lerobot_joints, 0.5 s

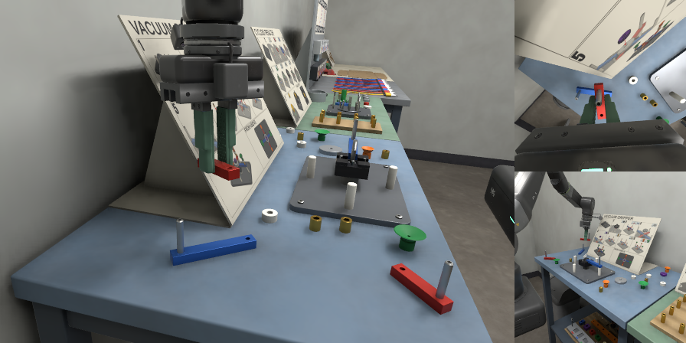R joints -35 52 59 5 71 67, 595 322 108, -7 5 -100, -55 -83 -1, 15. Torso joints 469. Camera 426 703 257, 27 -89 -36, -95 -31 5
{"j1.pos": -35.3, "j2.pos": 52.3, "j3.pos": 58.5, "j4.pos": 5.1, "j5.pos": 70.5, "j6.pos": 66.9, "grip.pos": 14, "t1.pos": 468.9}

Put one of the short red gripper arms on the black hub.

{"j1.pos": -29.7, "j2.pos": 41.9, "j3.pos": 78.9, "j4.pos": 2.6, "j5.pos": 61.4, "j6.pos": 45.7, "grip.pos": 7, "t1.pos": 468.9}
